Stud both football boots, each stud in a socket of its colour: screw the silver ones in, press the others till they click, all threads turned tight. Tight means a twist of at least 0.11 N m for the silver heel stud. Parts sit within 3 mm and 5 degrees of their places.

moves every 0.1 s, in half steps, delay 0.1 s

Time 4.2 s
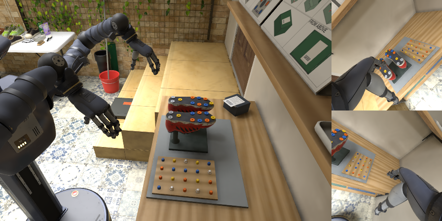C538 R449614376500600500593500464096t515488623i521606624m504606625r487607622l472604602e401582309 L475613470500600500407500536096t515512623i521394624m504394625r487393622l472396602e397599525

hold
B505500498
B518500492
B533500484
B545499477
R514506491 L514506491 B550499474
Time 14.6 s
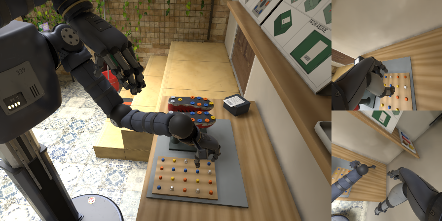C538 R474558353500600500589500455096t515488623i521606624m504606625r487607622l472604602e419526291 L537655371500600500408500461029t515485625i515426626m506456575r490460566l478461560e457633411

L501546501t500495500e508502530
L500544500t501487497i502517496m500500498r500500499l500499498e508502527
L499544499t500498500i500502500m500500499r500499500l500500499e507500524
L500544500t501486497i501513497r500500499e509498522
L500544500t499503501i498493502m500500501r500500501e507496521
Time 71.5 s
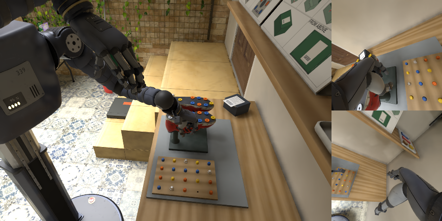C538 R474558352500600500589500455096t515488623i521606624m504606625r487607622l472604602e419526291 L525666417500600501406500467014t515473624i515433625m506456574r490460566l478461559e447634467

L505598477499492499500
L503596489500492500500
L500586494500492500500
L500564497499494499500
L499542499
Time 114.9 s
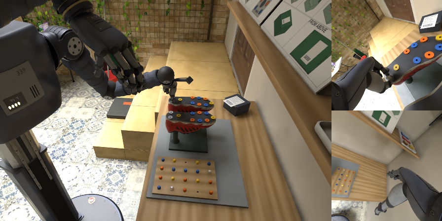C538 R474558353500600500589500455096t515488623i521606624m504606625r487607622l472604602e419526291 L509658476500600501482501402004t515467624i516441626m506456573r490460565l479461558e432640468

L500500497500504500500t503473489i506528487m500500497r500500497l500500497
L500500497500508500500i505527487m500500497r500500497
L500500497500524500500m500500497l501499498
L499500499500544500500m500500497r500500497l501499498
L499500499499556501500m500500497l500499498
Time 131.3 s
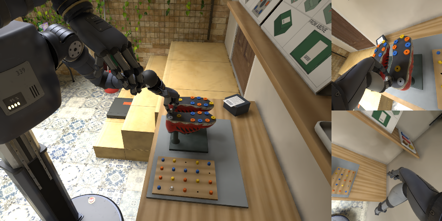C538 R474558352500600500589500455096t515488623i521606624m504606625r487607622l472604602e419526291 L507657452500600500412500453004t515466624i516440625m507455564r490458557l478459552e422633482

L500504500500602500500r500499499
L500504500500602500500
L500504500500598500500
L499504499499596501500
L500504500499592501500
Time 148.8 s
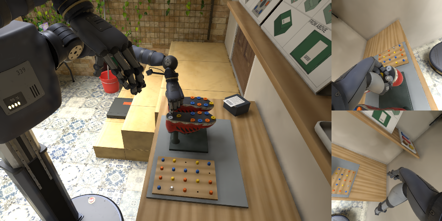C538 R474558353500600500589500455096t515488623i521606624m504606625r487607622l472604602e419526291 L507657452500600500471500596011t515471624i516435625m507457571r490460564l478460557e433600505

L500498500500402500500m499500502r500500502e425560483
L500500500500404500500
L499502499500402500500m500500502l501500501e456568463
L500502497500398500500
L501500499500396500500m500499501l501501501
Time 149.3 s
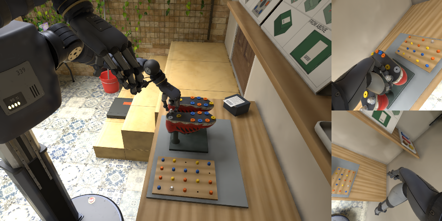C538 R474558353500600500589500455096t515488623i521606624m504606625r487607622l472604602e419526291 L507657452500600500406500534011t515472624i515434625m506457573r490460566l478460559e415614501

L501500499500394500500m500499501
L501502499501394501500
L500502497501396501500t500499500i500502500
L500500497501408501500t500497500i500504500
L500500497501426501500i500504500
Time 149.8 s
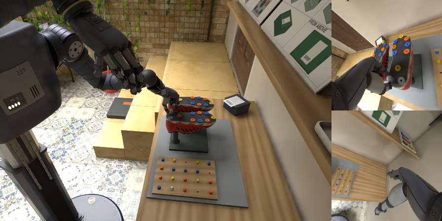C538 R474558353500600500589500455096t515488623i521606624m504606625r487607622l472604602e419526291 L507657452501600499419500441011t515471624i515435625m506456574r490460566l479461560e420635480

L500502497501456504500t500497500i500505500
L500502497501484504500t500497500i500505500
Li501505500
Lt500501500i500502499
Lt500497499i501506498m500500499r500500499l500500499
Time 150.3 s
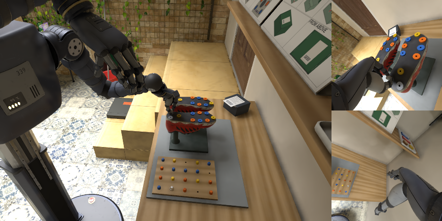C538 R474558353500600500589500455096t515488623i521606624m504606625r487607622l472604602e419526291 L507657452500600500438500421005t515468624i516440626m506456574r490460566l479461560e427640470

L499500499500504500500t500492498i501509497m500500497r500500497l500500498
L499500499500510500500t501490497i502511496l501500497
L499500499500528500500m500500497r500500497
L497500500500552500500t501490497i502512496m500500497r500500497l501499497
L497500500500576500500m500500497
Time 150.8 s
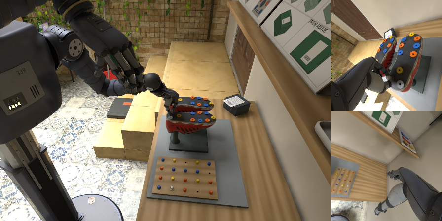C538 R474558353500600500589500455096t515488623i521606624m504606625r487607622l472604602e419526291 L507657452500600500427500432004t515467624i516441625m506456571r490460563l479461556e425639472

L499500499500594500500m500500497r500500497l500500498
L499500499500604500500t500491498m500500497l500500498e456424591
L497500500499606501500m500500497r500499497l500500498
L497500500497604500500
L497502500497600500500m500500497r500499498l500499498
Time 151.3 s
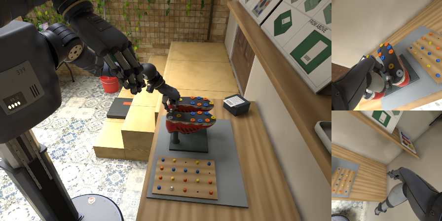C538 R474558353500600500589500455096t515488623i521606624m504606625r487607622l472604602e419526291 L507657452499600501401499516003t516466624i516440625m506456566r490459558l479460553e415622494

L497500500499598499500e529422548
L497500500500596500500
L497502500500598500500m500499498r500499499l500499499e558456515
L497502500499602501500
L497500500499604501500
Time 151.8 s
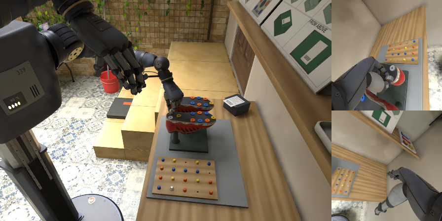C538 R474558353500600500589500455096t515488623i521606624m504606625r487607622l472604602e419526291 L507657452500600501454500589004t515466624i516440625m506455563r490458556l478459551e424603506

L499500499499602501500t502491497r499499499
L500500500500598500500
L499500501500592500500e576502465
L497500503500588500500t501493498i501508498e560530455
L499500501500578500500t500498499i500503499
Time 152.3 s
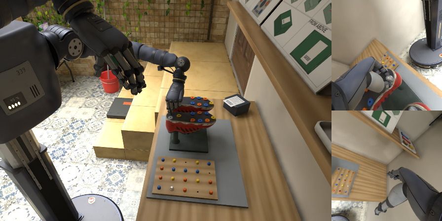C538 R474558352500600500589500455096t515488623i521606624m504606625r487607622l472604602e419526291 L507657452500600500542500591004t515467624i516441625m506455562r490457556l478458550e447597500

L499500501500564500500t500501500i500499500
L499500501500536500500t500502500i500498500
L500500500501502501500t500503500i500497499
L499500499501468501500t500504500
L499500499500442500500t500502500i500498500
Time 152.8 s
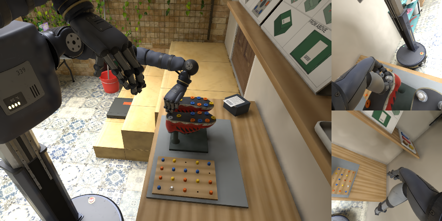C538 R474558353500600500589500455096t515488623i521606624m504606625r487607622l472604602e419526291 L507657452500600500569500572009t515470624i516438625m506455562r490457556l478458550e455602493

L497500500499424499500i500498500m500500502r500501502l500501501
L499498501499414499500m500501507r500502506l501502505
L500498500500408500500t500501500i499499500m500503507r500501504l501501504e427490538
L500498497500406500500m500500505r500501507l501501506
L499500499500404500500m500499504
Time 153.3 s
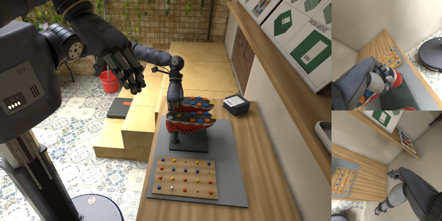C538 R474558353500600500589500455096t515488623i521606624m504606625r487607622l472604602e419526291 L507657452500600500499500600011t515472624i515435625m507457569r490459561l478460555e441598503

L499500501500402500500m500499504l500501504
L499500501500402500500m500500502r500500502e419546494
L499500499500402500500m500500502e424586466
L500500497501400499500e440594450
L501500499501398499500
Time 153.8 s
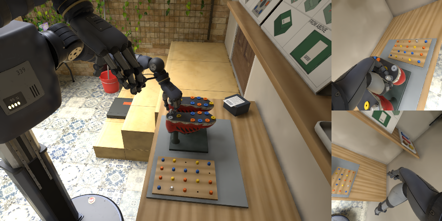C538 R474558353500600500589500455096t515488623i521606624m504606625r487607622l472604602e419526291 L507657452500600500420500560012t515472624i515434625m507456573r490460566l478461559e419609503

L501500499500398500500
L501500499500398500500
L501502499501396501500
L500502497501396501500
L501500496501404501500t500497500i500504500
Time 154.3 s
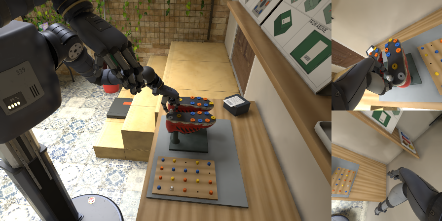C538 R474558353500600500589500455096t515488623i521606624m504606625r487607622l472604602e419526291 L507657452501600500405501468012t515472624i515434625m507456574r490460566l478461559e415631486

L501500496500420503500
L499502496500444503500t500497500i500504500
L499502496501474501500t500497500i500504500
L499500499501494501500i500502500
Lt500497501i500499500
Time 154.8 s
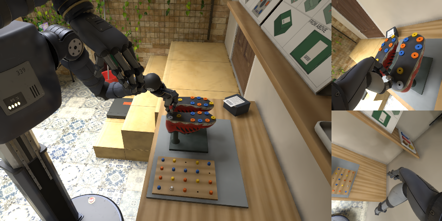C538 R474558352500600500589500455096t515488623i521606624m504606625r487607622l472604602e419526291 L507657452501600500435501424006t515468624i515439626m507456574r490460566l478461559e424641469

Lt500497501
Lt500500499i500503500
L501500499500506500500t500496498i501508498m500501499r500500499l501500499
L500500500500520500500t501492497i502512497m500500497r500500497l501500497
L500500500500542500500t501490497i502512496
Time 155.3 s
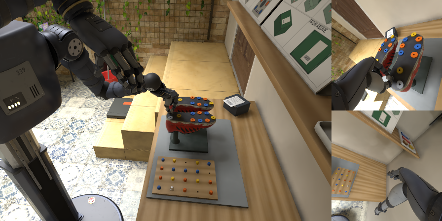C538 R474558352500600500589500455096t515488623i521606624m504606625r487607622l472604602e419526291 L507657452501600500432500427004t515467624i515439626m507456573r490460565l479461559e424641469

L500500500500566500500t501490497i502512496m500500497r500500497l501499497
L499500499500586500500m500500497r500500497l501499497
L499500499500598500500m500500497
L499502499500604500500m500500497r500500497l500500498
L499500499499604501500
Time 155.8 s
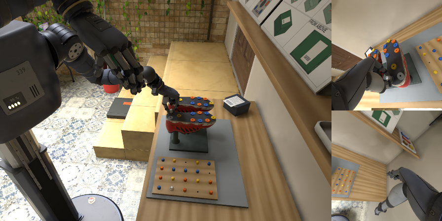C538 R474558353500600500589500455096t515488623i521606624m504606625r487607622l472604602e419526291 L507657452500600501400500492003t515466624i516440625m507456568r490460561l479460554e415631486

L497500500499604501500m500500497r500499497l500500498
L497502500497602500500
L499500499497600500500m500500497r500499498l500499498e543436536
L497500500500600500500
L499500499500600500500
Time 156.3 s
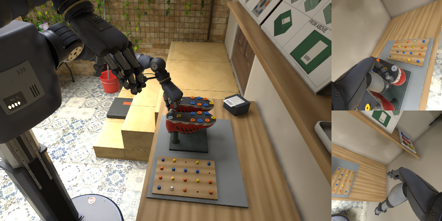C538 R474558353500600500589500455096t515488623i521606624m504606625r487607622l472604602e419526291 L507657452500600500436500577003t515466624i516440625m507456564r490459557l478460552e420608503

L499500499499602501500m500499499r500499499l500499499
L499500499499604501500
L497500500500602500500
L497500500500598500500r499499499e580498466
L497500500500592500500t501493498i501508497r500499500
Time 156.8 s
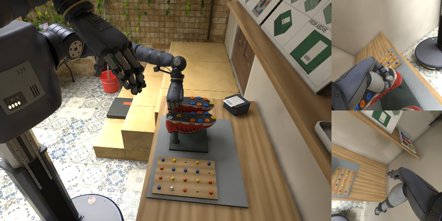C538 R474558353500600500589500455096t515488623i521606624m504606625r487607622l472604602e419526291 L507657452500600500526500596004t515466624i516440625m507455563r490458556l478458550e442599502

L497500500500580500500t500498499i500502499r500500501
L497500500500564500500t500501500i500499500r500501500
Lt500502500i500498500
L500500500500498500500t500503500i500497500
L500500500500466500500i500497500
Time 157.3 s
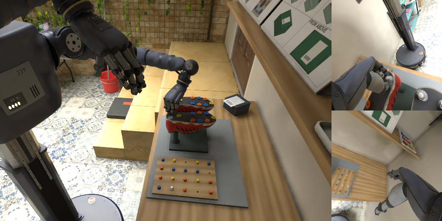C538 R474558353500600500589500455096t515488623i521606624m504606625r487607622l472604602e419526291 L507657452500600500572500569008t515469624i516438625m507455563r490458556l478458550e455603493

L500500500500440500500i499497500m500500502r500500502l500501501
L497500500500422500500m500499504r500500504l500501503
L497498500500412500500t501501500i500499500m499501505r500499505l501502506
L499498499500404500500m499502507r500501506
L500498500499400499500t500501501r500500504
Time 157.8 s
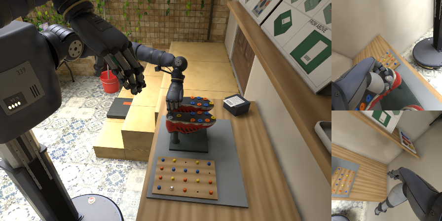C538 R474558353500600500589500455096t515488623i521606624m504606625r487607622l472604602e419526291 L507657452500600500515500599011t515471624i515434625m506455567r490458561l478460555e444598501

L500500500500398500500m500500505l500500502e410528516
L500500500500398500500m500500502r500500502l500500502
L500500500500400500500m500500502r500501503e422552489
L499500499500402500500r500501501l500500502e435564476
L500500497501402499500r500501501
